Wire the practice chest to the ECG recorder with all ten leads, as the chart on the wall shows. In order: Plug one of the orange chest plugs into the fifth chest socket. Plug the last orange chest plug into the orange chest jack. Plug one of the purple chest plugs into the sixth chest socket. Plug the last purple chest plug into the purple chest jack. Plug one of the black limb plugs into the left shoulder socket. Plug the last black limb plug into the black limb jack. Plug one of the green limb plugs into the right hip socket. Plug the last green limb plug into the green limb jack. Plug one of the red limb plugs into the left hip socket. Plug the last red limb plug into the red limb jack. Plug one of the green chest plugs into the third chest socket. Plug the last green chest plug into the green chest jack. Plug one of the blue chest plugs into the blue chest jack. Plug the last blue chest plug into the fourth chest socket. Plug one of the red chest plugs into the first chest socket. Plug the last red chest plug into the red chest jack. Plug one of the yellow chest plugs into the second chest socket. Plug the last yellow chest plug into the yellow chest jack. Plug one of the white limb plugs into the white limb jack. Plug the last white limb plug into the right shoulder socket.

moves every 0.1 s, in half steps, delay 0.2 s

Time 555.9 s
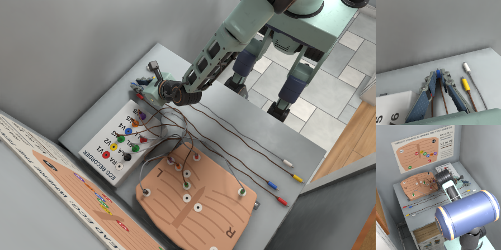C568 R442697372434557549560500580018e537587356

hold
hold
R500504500499500498483
hold
hold
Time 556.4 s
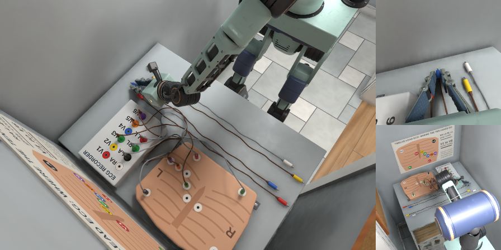C568 R441699372434557549559500580018e537588356

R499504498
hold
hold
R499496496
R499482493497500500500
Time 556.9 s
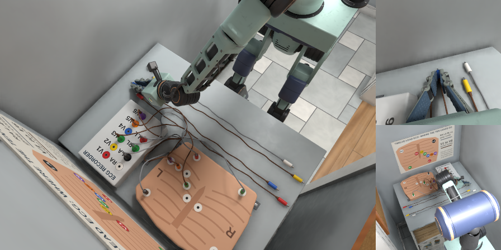C568 R441699373434557549560500580011e536588356

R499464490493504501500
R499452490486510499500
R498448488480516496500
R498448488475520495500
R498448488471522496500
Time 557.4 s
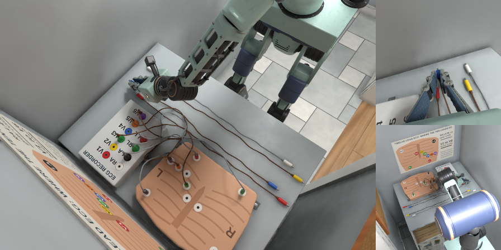C568 R441691371437561547563506577012e537582359

R498448488471522496500
R497448487471522496500
R497450484469522495500
R499450483469522495500
R499452480471522496500
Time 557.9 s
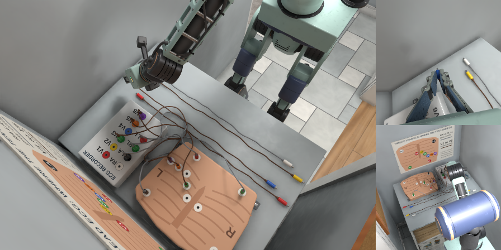C568 R440677367449576540578522558010e535569372

R501456476471522496500
R502458472469522495500
R504464471469522495500
R503466466468522496500
R503472463471522496500
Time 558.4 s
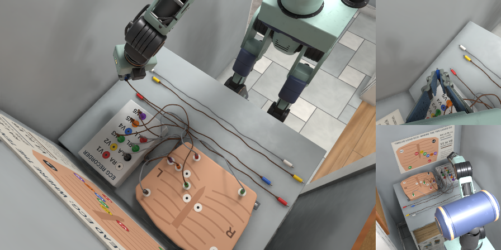C568 R441664361459587526589532533010e534561383

R505478459471522496500
R506486455469522495500
R506494455469522495500
R506498455469522498500
R508502454469522498500
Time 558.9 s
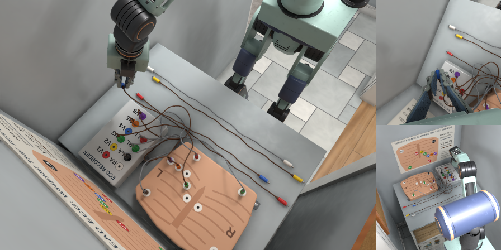C568 R442659351466593510594534507010e533558389

R508506454468522496500
R505512456469522495500
R503520461469522495500
R502528462468522496500
R498536470469520498500
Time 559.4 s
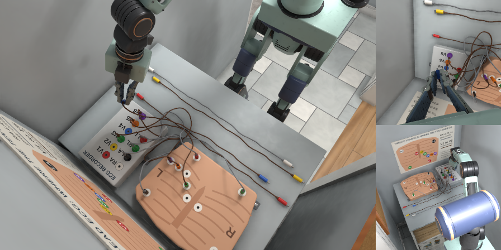C568 R444661337469594487593527474011e532558391

R496542474469520498500
R494546481468522496500
R494548487469522495500
R492550491471520496500
R492548494475518498500
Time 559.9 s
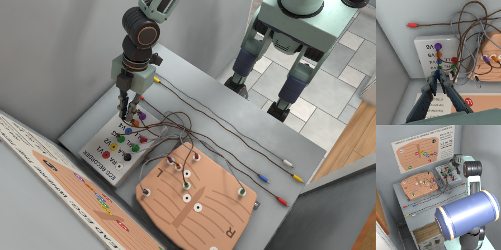C568 R443672330467589467585513450011e527560394

R495542497482514497500
R497530497487508498500
R499518498493504498500
R498508501497502500500
hold
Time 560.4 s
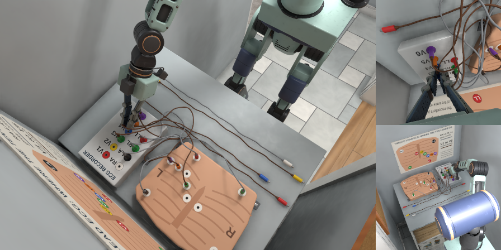C568 R442682328464582456578500437011e518566401

R500500500
hold
hold
hold
R499500498
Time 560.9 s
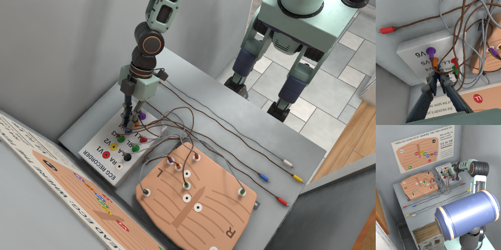C568 R442682328464582455578500437011e517567402

hold
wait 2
R498504501
R498508501
R498510501
R500512500
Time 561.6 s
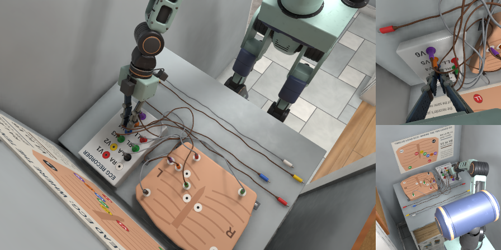C568 R442682328464582455578500437011e517567401

R500514500
R501516502
R503520503
R503526503
R503532503
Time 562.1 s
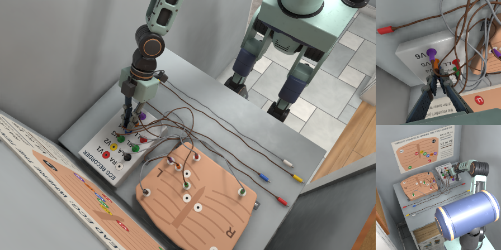C568 R441685328463581455578500437011e516569402

R504536505
hold
hold
R505528506
R505524506
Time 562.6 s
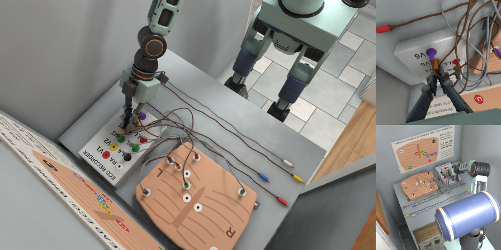C568 R441685327461580453578501437011e515569403

R505518503
R505514503
hold
hold
R504508505
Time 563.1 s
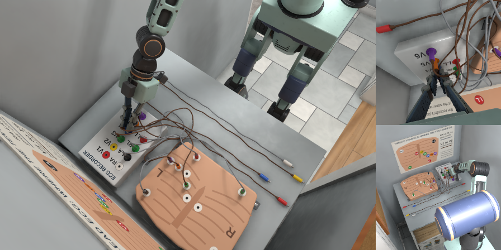C568 R441685327463581454578501437011e515569402

R504500505
R505492503
R504484502
R500486500
hold
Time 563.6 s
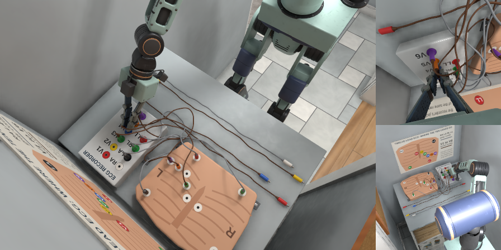C568 R441684328464582455578500437011e516568402

hold
hold
hold
R504502505
R506506508
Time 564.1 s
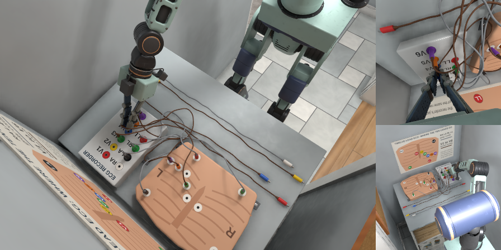C568 R441682328464582455578500437011e517567402

R503506503
R499508498
R496508495
R496508495
R497510497
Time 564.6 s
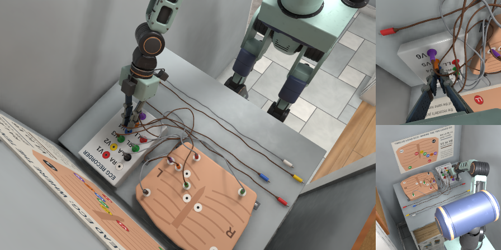C568 R442684328464582455578500437011e517567402

R500512500
hold
hold
hold
R505500503
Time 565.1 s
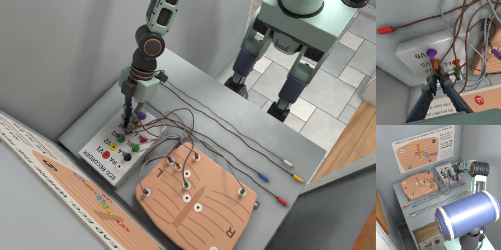C568 R441685328463581455578500437011e516569402

R510492505
R508492501
R500498497
R495506494
R495508494
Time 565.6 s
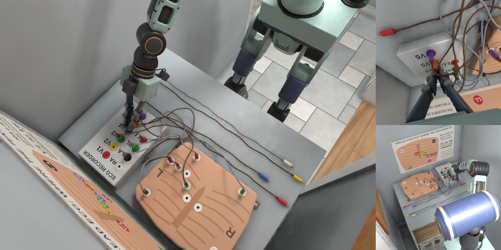C568 R443684328464582455578500437011e517567402

R497510500
R500510503
R500512503
hold
hold
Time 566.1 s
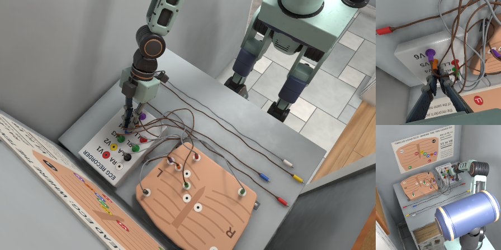C568 R442685327464581455578500437011e516568402

R499500508
R499492514
R498492510
R496498498
R495506494
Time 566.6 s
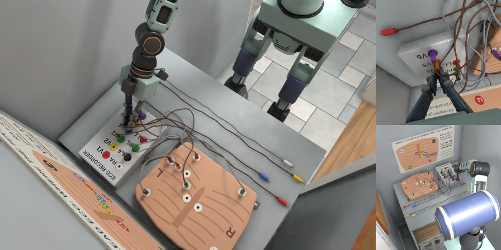C568 R442684329464582455578500437011e516568403

R496508495
R500510497
R502510499
R503512500
hold
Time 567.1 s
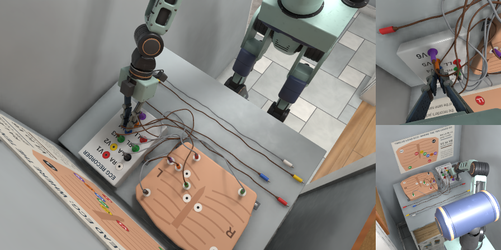C568 R441685328464582455578500437011e516569402

hold
R501518502
R503526503
R503532503
R504534505
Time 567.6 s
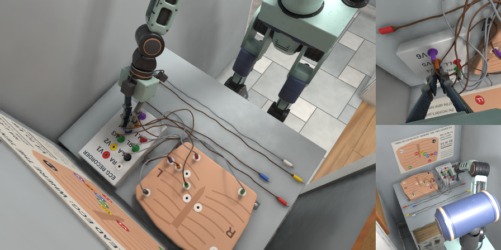C568 R441685328463581455578500437011e515569402

R505534506
hold
R505528506
R504522505
R504518505
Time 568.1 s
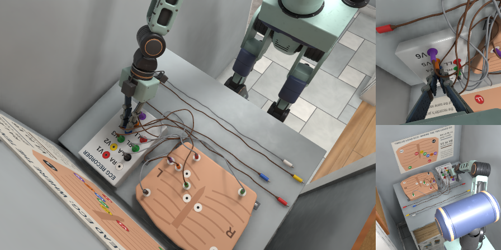C568 R440685328462580454578501437011e514570403

R504514505
hold
R504514505
hold
hold
R504508505
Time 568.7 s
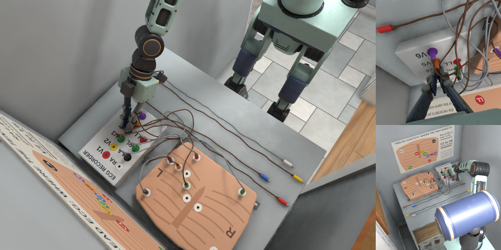C568 R440685328463581454578500437011e515569402

R504500505
R504490505
R501482502
R500486500
hold
hold
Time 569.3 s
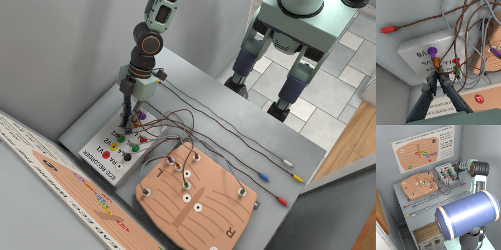C568 R441683328464582456578500437011e516568402

hold
hold
R499492498
R499482498
R497470500
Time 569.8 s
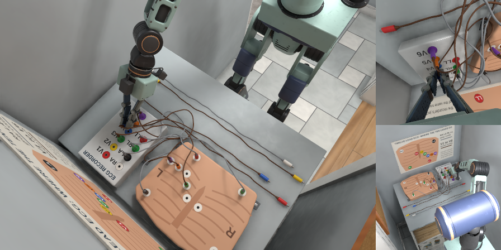C568 R441682328464582456578500437011e517567402

R494464502
R488460510
R483462517
R481476518
R483494514
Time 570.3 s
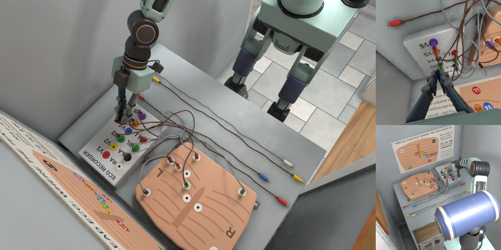C568 R439674329464582456578500437011e520564403

R489502509
hold
hold
hold
R500490500
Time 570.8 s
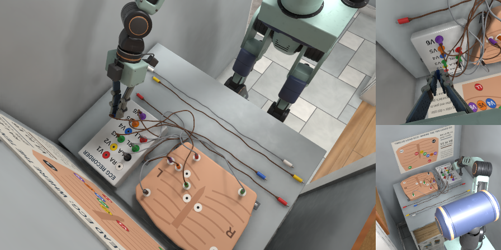C568 R436671332464582455578500437011e519563406

R501480502
R505472509
R509470516
R512474524502498499500
R513478528504496499500
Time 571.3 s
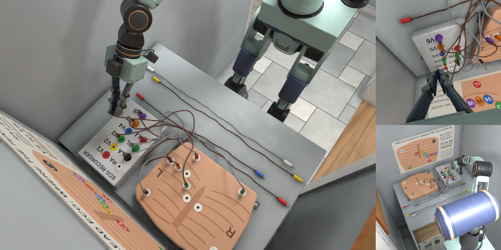C568 R437667334464582456578500437011e521561407

R513484531510492502500
R514488532517488501500
R514490532525484502500
R516494531529480504500
R516496531532478504500
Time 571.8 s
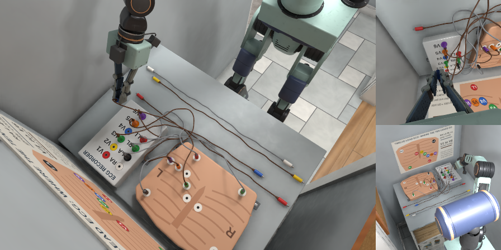C568 R440662342466586461582506443011e526556410

R514496532532478504500
R514496532532478504500
R516496531531478502500
R516498531533478501500
R515498530532478504500
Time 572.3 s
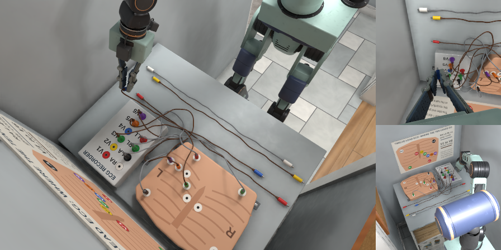C568 R444661350469593478590522464011e532553404

R515498530532478504500
R517498530532480504500
R517500530531480502500
R517502530532478504500
R516506528532476504500
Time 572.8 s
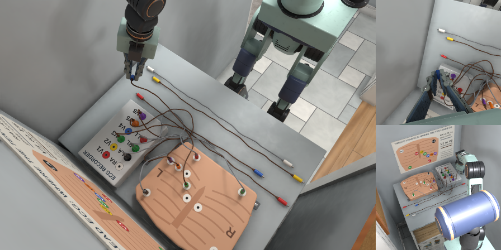C568 R449660359468595502594532494011e536551399

R515512527532478504500
R515520524534478503500
R514524522532478504500
R511528517532478504500
R509532511532478504500
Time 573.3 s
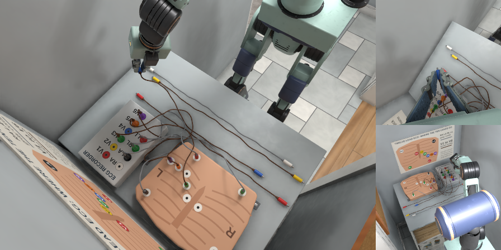C568 R453663366462590523591532524011e540552394

R508538506531478502500
R505540503531478502500
R503540500532478504500
R502540496531478505500
R503540495531478505500
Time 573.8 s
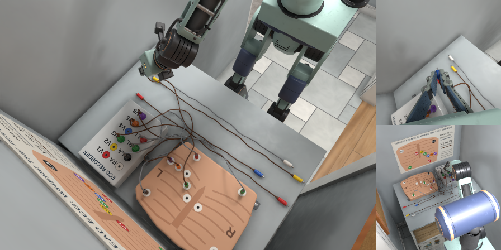C568 R455672369453579540583523552011e540557383

R505540496531478502500
R502540496531478502500
R502542496529478504500
R502542496524482503500
R502540499515488503500
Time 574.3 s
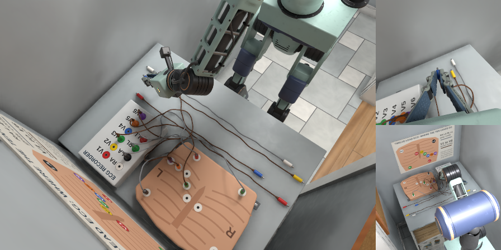C568 R455683368441564550569507572011e539568369

R502540499508494501500
R502538499
R500536500
R500532500
R500524500
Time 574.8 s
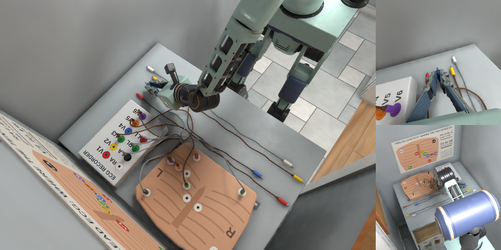C568 R456694367437557552563500578011e539579360

R500514500
R501508502
hold
hold
hold
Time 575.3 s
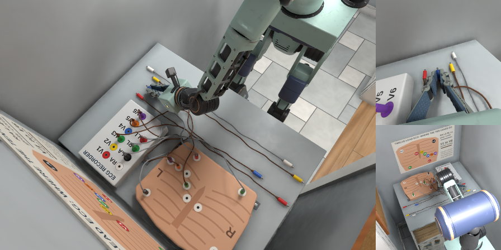C568 R456698367436557552563500578011e538583358

R500502500500500500510
R500502500500500500507
hold
hold
R502496499
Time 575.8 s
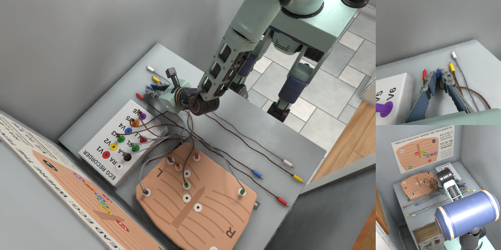C568 R456698367436557551563500578018e538583358

R505486496
R512476490
R530474477
R544478465
R544488465
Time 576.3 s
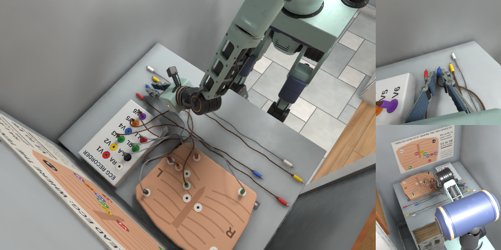C568 R458695365436557551563500578018e539581358

R535496473
R517498486
hold
hold
hold
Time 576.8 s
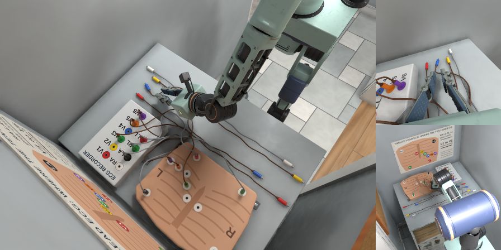C568 R466692358436557551563500578018e545579357

hold
R482502510500508500500
R466504521500516500500
R458506525500518500500
R460506524500518500500
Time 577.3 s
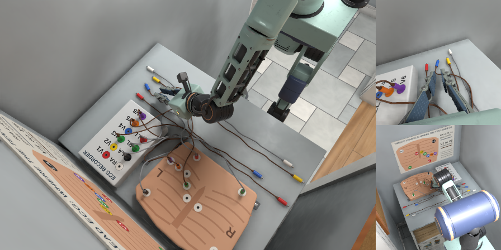C568 R465692359438557553565500576018e543579357

R461508525500520500500
R464514525500520500500
R471518522500518500500
R479520518500516500500
R488518510500510500500
